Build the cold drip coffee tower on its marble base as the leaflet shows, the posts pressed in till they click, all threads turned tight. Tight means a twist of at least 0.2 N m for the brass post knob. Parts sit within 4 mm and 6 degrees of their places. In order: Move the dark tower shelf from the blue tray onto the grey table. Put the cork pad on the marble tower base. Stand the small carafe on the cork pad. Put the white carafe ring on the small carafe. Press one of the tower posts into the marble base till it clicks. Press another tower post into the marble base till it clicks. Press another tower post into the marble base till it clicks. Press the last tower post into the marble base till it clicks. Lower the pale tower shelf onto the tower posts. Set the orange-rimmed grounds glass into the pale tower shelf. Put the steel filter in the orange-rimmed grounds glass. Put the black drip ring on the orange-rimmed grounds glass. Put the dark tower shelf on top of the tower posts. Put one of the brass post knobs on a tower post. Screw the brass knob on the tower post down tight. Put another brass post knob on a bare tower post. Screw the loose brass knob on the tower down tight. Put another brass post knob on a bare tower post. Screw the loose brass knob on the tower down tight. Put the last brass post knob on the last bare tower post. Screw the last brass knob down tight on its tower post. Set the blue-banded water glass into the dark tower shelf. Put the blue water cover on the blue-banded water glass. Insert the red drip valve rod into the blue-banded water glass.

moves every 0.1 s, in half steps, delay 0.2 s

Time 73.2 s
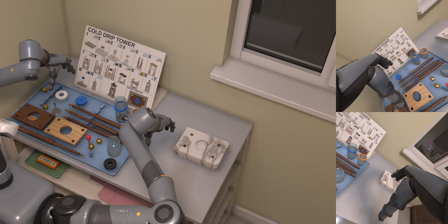C547 R493818515500600500551500586096t517487622i529606624m506607625r482607621e504776404 L401802572500600500450500414096t517513622i529394623m506393625r482393621e310799538

hold
R500496500 L500498500
R500490500e500490500 L500490500e500490500
R500478500e500478500 L500478500e500478500
R500468500e500468500 L498468499e498468499
R500460500e500462500 L498460499e500462500
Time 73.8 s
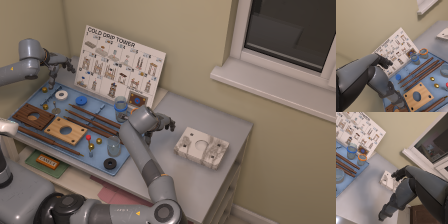C547 R493815515500600500551500586096t517487622i529606624m506607625r482607621e504774404 L401800572500600500450500414096t517513622i529394623m506393625r482393621e311796539

R498454499e500460500 L500452500e504458502
R500450500e500458500 L500450500e504456502
R501456498e500458500 L500456500e502458501
R500458500e500458500 L501458498e500458500
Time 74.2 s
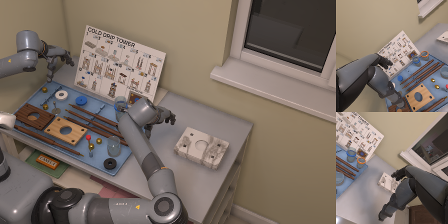C547 R493805515500600500551500586096t517487622i529606624m506607625r482607621e504765404 L401790572500600500450500414096t517513622i529394623m506393625r482393621e311787539

R498460499e500460500 L501460498e500460500
R498460499e500462500 L500460500e500460500
R500462500e500462500 L500462500e500462500
R502464501e500462500 L500464500e500462500
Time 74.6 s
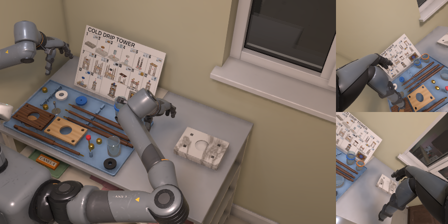C547 R493796515500600500551500586096t517487622i529606623m506607625r482607621e504756404 L401781572500600500450500414096t517513622i529394623m506393625r482393621e311778539

R500464500e500462500 L500464500e500464500
R500464500e500462500 L500464500e498464499
R500460500e500462500 L500460500e500462500
R501460498e500462500 L500460500e500462500
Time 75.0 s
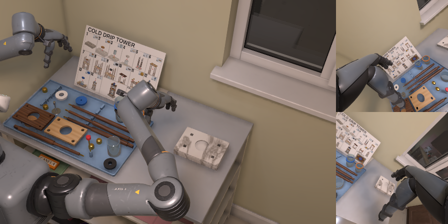C547 R493788515500600500551500586096t517487622i529606623m506607625r482607621e504748404 L401773572500600500450500414096t517513622i529394623m506393625r482393621e311770539

R498460499e500460500 L500460500e500460500
R498460499e500460500 L500460500e498460499
R500460500e500460500 L498460499e500460500
R500462500e500460500 L498462499e498462499
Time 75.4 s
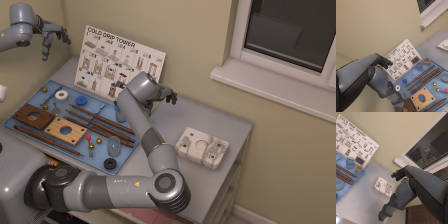C547 R493778515500600500551500586096t517487622i529606623m506607625r482607621e504739404 L401763572500600500450500414096t517513622i529394623m506393625r482393621e311761539

R500462500e500460500 L501462498e500462500
R500460500e500460500 L500460500e500460500
R501460498e500460500 L500460500e500460500
R501462498e500460500 L500462500e498458499
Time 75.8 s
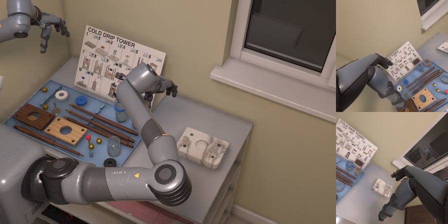C547 R493770515500600500551500586096t517487622i529606623m506607625r482607621e504730404 L401755572500600500450500414096t517513622i529394623m506393625r482393621e311753539

R500468500e500460500 L501466498e496462498
R500474500e500466500 L500474500e496468498
R500484500e500480500 L500486500e498482499
hold
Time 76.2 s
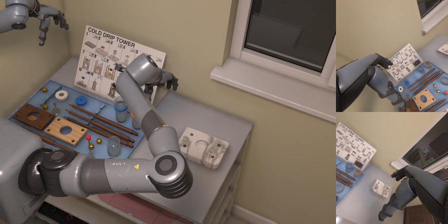C547 R493763515500600500551500586096t517487622i529606623m506607625r482607621e504722404 L401747572500600500450500414096t517513622i529394623m506393625r482393621e310745539

hold
hold
hold
hold
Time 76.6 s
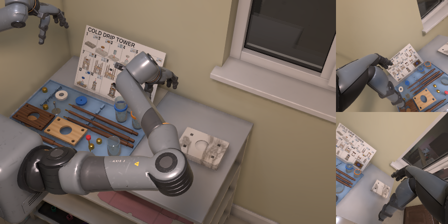C547 R493763515500600500551500586096t517487622i529606623m506607625r482607621e504721404 L401747572500600500450500414096t517513622i529394623m506393625r482393621e310744538

B500500499
B498500493
B495500483
B493500472
R500498494 B491500463
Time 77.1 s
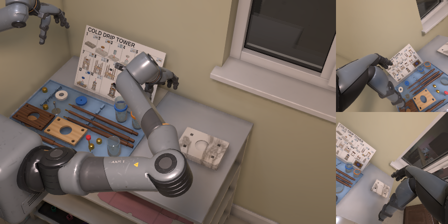C547 R495763512500600500552500585096t517487622i529606623m506607625r482607621e503721400 L404748572500600500448500415096t517513622i529394623m506393625r482393621e312744539

L502496494 B488501455
L503498497 B485501447
R500498496 B484501440
R500498496 L499498497 B482501435
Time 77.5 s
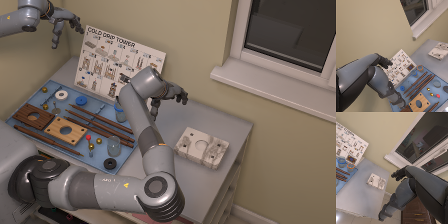C547 R503763487500600500565500576096t517487622i529606623m506607625r482607621e496721379 L423748560500600500435500424096t517513622i529394623m506393625r482393621e325744542

B481501430
L499498497 B480501426
B479502422
B478502419
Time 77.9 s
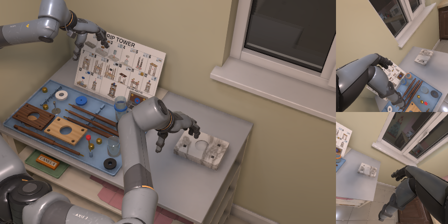C547 R508763457500600500578500563096t517487622i529606623m506607625r482607621e479721349 L443747543500600500422500437096t517513622i529394623m506393625r482393621e346744544

B478502419
B478502420
B478502422
B479502426
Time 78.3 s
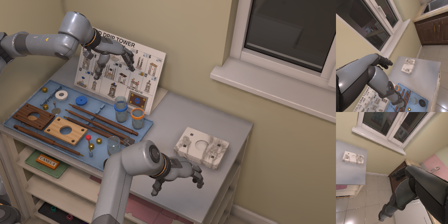C547 R505763410500600501592500539096t517487622i529606623m506607625r482607621e451721318 L466747512500600500408500461096t517513622i529394623m506393625r482393621e370744540

B481501430
B482501435
B484501441
B486501447
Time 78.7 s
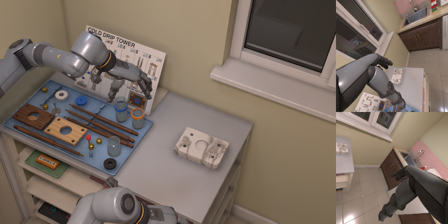C547 R495763381500600501598500521096t517487622i529606623m506607625r482607621e421721298 L476747488500600500402500479096t517513622i529394623m506393625r482393621e390744532

L499500502 B488501455
R501500503 B490501464
B493501474
L500502504 B495501483
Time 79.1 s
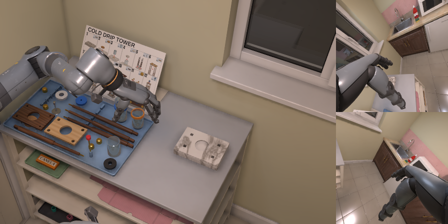C547 R485763360500600501600500507096t517487622i529606623m506607625r482607621e399721289 L481747468500600500400500493096t517513622i529394623m506393625r482393621e402744525

R502500505 L501502507
R502500505 B504501501
L501500503 B513501509
B524501516
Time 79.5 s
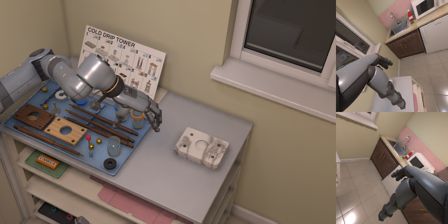C547 R482762357500600501600500504096t517487622i529606623m506607625r482607621e395721287 L481747465500600500400500495096t517513622i529394623m506393625r482393621e404744523

B534501521
B543501526
B550502531
R506502502 L505502504 B556502537
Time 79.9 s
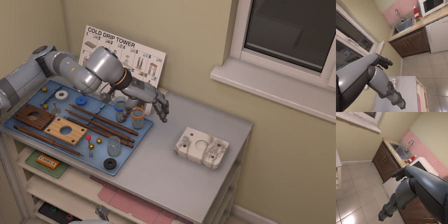C547 R503762370500600501599500513096t517487622i529606623m506607625r482607621e418721292 L492747478500600500401500487096t517513622i529394623m506393625r482393621e409744528

B560502540
R500500504 L500502504 B562502542
B563503544
B560502543
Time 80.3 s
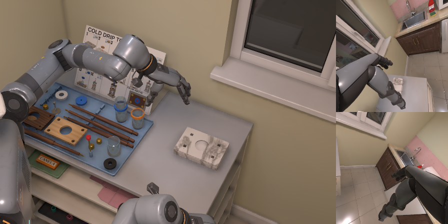C547 R529763390500600501597500523096t517487622i529606623m506607625r482607621e457721305 L507747496500600500403500476096t517513622i529394623m506393625r482393621e419744538

B557502539
B551502535
B544501531
B536501524
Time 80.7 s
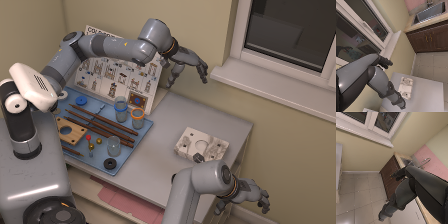C547 R558763418500600500593500537096t517487622i529606623m506607625r482607621e494721322 L521748521500600500407499463096t517513622i529394623m506393625r482393621e427744549

B526501517
R494496493 L494496493 B515500511
hold
L492494493
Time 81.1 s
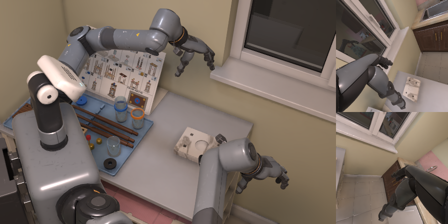C547 R567763429499600500591501541096t517487622i529606623m506607625r482607621e510721332 L526748529500600500409499459096t517513622i529394623m506393625r482393621e431744554

R491496494
hold
hold
hold
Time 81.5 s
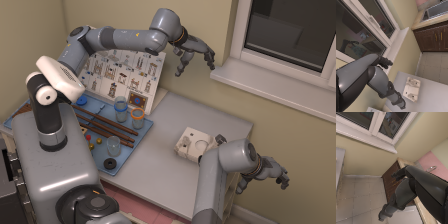C547 R565762427500600501591500540096t517487622i529606623m506607625r482607621e510721331 L525747528500600500409500459096t517513622i529394623m506393625r482393621e432744554

hold
hold
hold
hold
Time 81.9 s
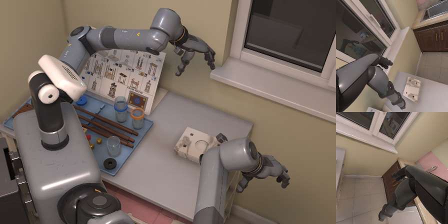C547 R566763428500600500591500541096t517487622i529606623m506607625r482607621e510721332 L525747529500600500409500459096t517513622i529394623m506393625r482393621e431744554

hold
Lr500504501
Lr502523500
Lr505557482
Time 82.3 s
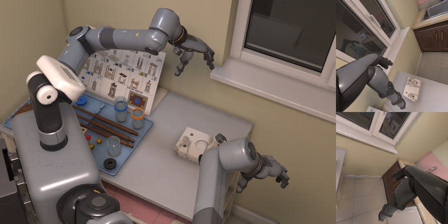C547 R566763428500600500591500541096t517487622i529606623m506607625r482607621e510721332 L525747529500600500409500459096t517513622i529394623m506393625r482395622e431744554

Lr505560457
Lr503541450
hold
hold
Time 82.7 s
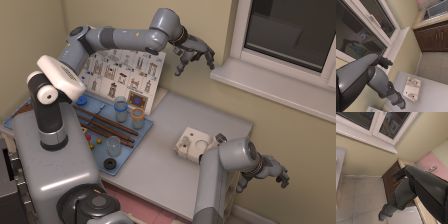C547 R566763428500600500591500541096t517487622i529606623m506607625r482607621e510721332 L525747529500600500409500459096t517513622i529394623m506393625r487459584e431744554

Lr500500494
L497500501t500496501i500503501m500504500r500499496
L493504508t500491502i499509501m500509500
L482508517t500489501i499511501m500512500
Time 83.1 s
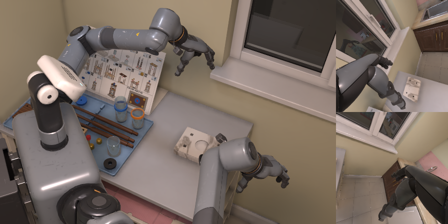C547 R566763428500600500591500541096t517487622i529606623m506607625r482607621e510721332 L525747529500600500409500459096t517512622i529394624m506394625r487460568e431744554

L467512532t500489501i499512500m500512500
L452518548t500488500i499511500m500512500
L438526563t500488500i499512500m500512500
L428528570t500488500i499512500m500512500
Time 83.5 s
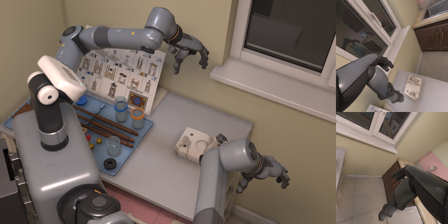C547 R566763428500600501591500541096t517487622i529606623m506607625r482607621e510721331 L517751537500600500409500459069t517497624i527411625m506410625r487460567e420744555

Re500500500 L428528570t500488500i499511500m500512500e401508488
L429526568t500489500i499511500m500512500e424540484
L430530571t500491500i500505500m500505500e438566481
L429532575499498502500t500498500i500504500m500504500
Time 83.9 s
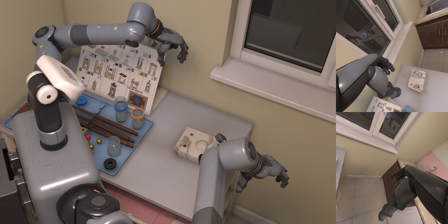C547 R566762428500600501591500541096t517487622i529606623m506607625r482607621e510721332 L503756550501600500409501460044t517484624i526424625m506423625r487460567e399748553

L425532577t500498500m500502500
L423530577t500498499i500503499r500500499
L422530574t500489498i499507499m500506499r500500497
L423532572t500498500i500502500m500501500r500500499
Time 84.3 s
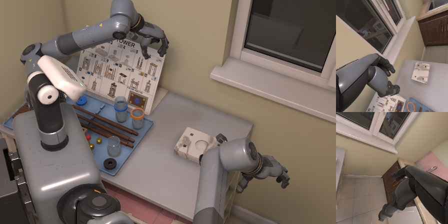C547 R566763428500600500591500541096t517487622i529606623m506607625r482607621e510721332 L487762567501600500409501459035t517480624i526428625m506428625r487460567e388763547

L425532573i500498500m500499500r500500501
L430530571t500504501
L438528563i500498500
L448524552
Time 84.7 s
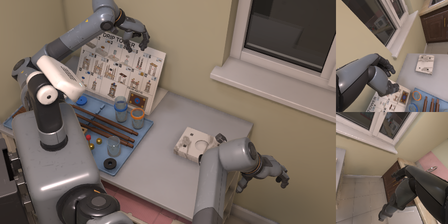C547 R566763428500600501591500541096t517487622i529606623m506607625r482607621e510721332 L470769582500600500409500459032t517477624i526429624m506428624r487460567e382772541

L464516535
L478508521
L490504509
hold
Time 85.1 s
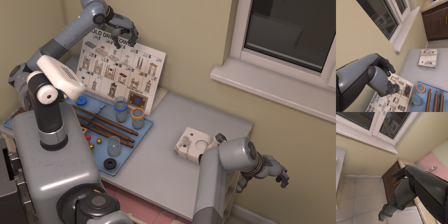C547 R566763428500600500591500541096t517487622i529606623m506607625r482607621e510721332 L462772591500600500409500459033t517478624i526428624m506428625r487460567e380774539

hold
hold
L492506499500498500500
L479514498500496500500
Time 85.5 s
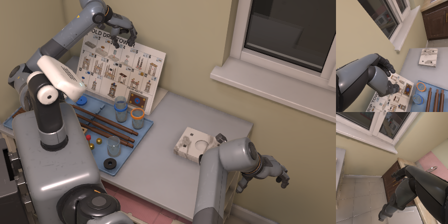C547 R566763428500600500591500541096t517487622i529606623m506607625r482607621e510721332 L461773591500600500409500459033t517478624i526428624m506428625r487460567e379774539

L462526497500494500500
L447536498500492500500
L432548496500490500500
L422556496500486500500
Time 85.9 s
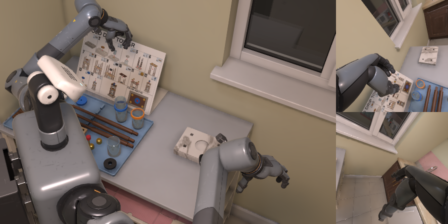C547 R566763428500600500591500541096t517487622i529606623m506607625r482607621e510721332 L454778591500600500411500455033t517478624i526428624m506428625r487460567e375779533

L418562495500486500500
L418564495499486502500
L422566496499486502500
L424568495499486502500
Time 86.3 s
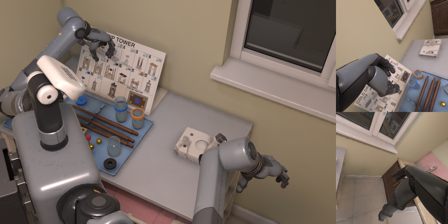C547 R566763428500600500591500541096t517487622i529606623m506607625r482607621e510721332 L436791590500600500416500446033t517478624i526428624m506428625r487460567e367788518

L424572495500486500500
L426572496500486500500
L428574497499486502500
L428576497499486502500
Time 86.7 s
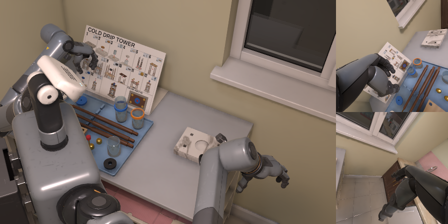C547 R566763428500600500591500541096t517487622i529606623m506607625r482607621e510721332 L418809589500600500423500436033t517478624i526428624m506428625r487460567e362793502

L426576496500486500500
L426574496500486500500
L428574497500486500500
L426574496500486500500
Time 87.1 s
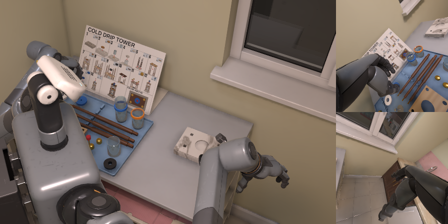C547 R566763428500600500591500541096t517487622i529606623m506607625r482607621e510721332 L401826588500600500430500429033t517478624i526428624m506428625r487460567e361795489

L426574496500486500500
L426574496501486503500
L428574497501486503500
L426572496500486500500
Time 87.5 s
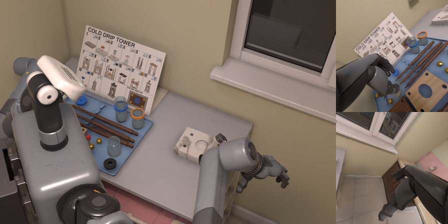C547 R566763428500600500591500541096t517487622i529606623m506607625r482607621e510721332 L387840587500600500437500422033t517478624i526428624m506428625r487460567e362797482

L424570495500486500500
L422568494500486500500
L420566495500486500500
L422564496502486501500
